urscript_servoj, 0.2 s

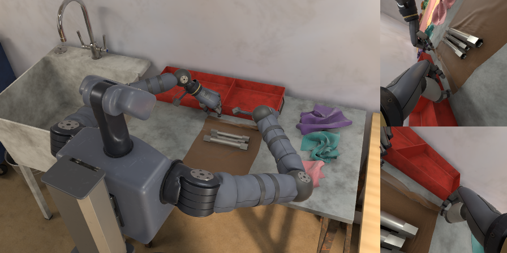R joints 61 42 -65 92 40 -59 43, 661 -195 30, 14 2 -99, 98 14 14, 0, tips 13 43 122, 17 52 124, 7 45 63, -10 43 56, -22 42 51. L joints 69 23 -71 69 91 -55 -61, 650 25 28, 31 -5 -95, 2 100 -4, 20, tips 15 -22 124, 15 -72 125, 6 -43 74, -10 -40 66, -21 -39 59. Torso joints 609. Base. Camera -472 -558 1141, 62 39 -68, 48 -87 -6
servoj([1.0596, 0.7297, -1.1350, 1.5993, 0.6956, -1.0328, 0.7490]) # right
rq_move(255) # right
set_thumb([0.013, 0.043, 0.122]) # right
set_index([0.017, 0.052, 0.124]) # right
set_middle([0.007, 0.045, 0.063]) # right
set_ring([-0.010, 0.043, 0.056]) # right
set_little([-0.022, 0.042, 0.051]) # right
servoj([1.2126, 0.3941, -1.2385, 1.2014, 1.5827, -0.9644, -1.0604]) # left
rq_move(201) # left
set_thumb([0.015, -0.022, 0.124]) # left
set_index([0.015, -0.072, 0.125]) # left
set_middle([0.006, -0.043, 0.074]) # left
set_ring([-0.010, -0.040, 0.066]) # left
set_little([-0.021, -0.039, 0.059]) # left
set_torso([0.609])
set_base([0.000, 0.000, 0.0000])

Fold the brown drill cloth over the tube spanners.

set_thumb([0.019, 0.070, 0.108]) # right
set_index([0.022, 0.025, 0.109]) # right
set_ring([-0.010, 0.042, 0.056]) # right
servoj([1.2105, 0.3965, -1.2365, 1.2035, 1.5842, -0.9629, -1.0630]) # left
rq_move(195) # left
set_thumb([0.015, -0.021, 0.124]) # left
set_index([0.015, -0.073, 0.125]) # left
set_base([0.000, 0.000, 0.0001])
